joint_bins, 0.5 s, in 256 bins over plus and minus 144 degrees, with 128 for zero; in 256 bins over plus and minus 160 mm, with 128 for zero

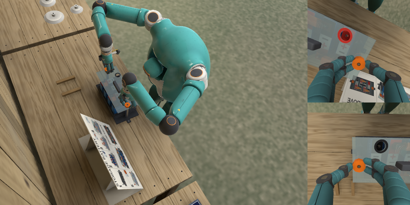R joints 81 63 -57 124 -85 96 164, 364 -165 155, -1 0 -100, -7 100 0, 23, tips 0 -21 145, 12 19 146, -12 19 146. L joints 88 55 -65 121 -86 93 -164, 364 112 154, 1 0 -100, -36 93 0, 23, tips 0 22 145, 12 -19 147, -12 -18 146. Torso joints 481. Base. Camera 764 818 1493, -34 -41 -84, -87 48 11

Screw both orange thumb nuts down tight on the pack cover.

127 128 129 128 128 129 97 73 128 122 128 128 136 128 128 135 128 129 129 127 128 129 127 159 76 128 134 127 128 122 128 128 122 128 128 128 128 128
